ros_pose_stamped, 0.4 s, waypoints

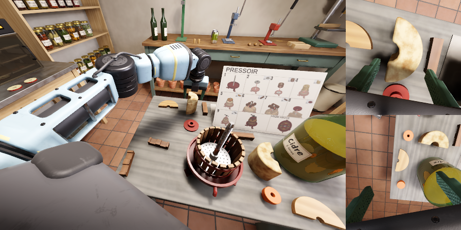R 461 -281 351, 0 0 -100, 77 64 0, 110. L 715 203 108, 16 6 -99, 34 -94 0, 79. Base. Head 30 45. Camera 215 41 482, 61 35 -71, 50 -87 0
right_pose: {position: {x: 0.4614, y: -0.2808, z: 0.3514}, orientation: {x: -0.423, y: -0.906, z: -0.001, w: 0.001}}
right_gripper: {position: 0.1100}
left_pose: {position: {x: 0.7155, y: 0.2027, z: 0.1082}, orientation: {x: -0.982, y: -0.170, z: -0.084, w: 0.015}}
left_gripper: {position: 0.0788}
base: {forward: 0.0000, left: 0.0000, turn_left: 0.000}
head: {pan: 0.525, tilt: 0.786}

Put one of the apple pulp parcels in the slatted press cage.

right_pose: {position: {x: 0.4613, y: -0.2808, z: 0.3515}, orientation: {x: -0.423, y: -0.906, z: -0.001, w: 0.001}}
left_pose: {position: {x: 0.7157, y: 0.2024, z: 0.0895}, orientation: {x: -0.982, y: -0.170, z: -0.085, w: 0.014}}
base: {forward: 0.0000, left: -0.0002, turn_left: 0.000}
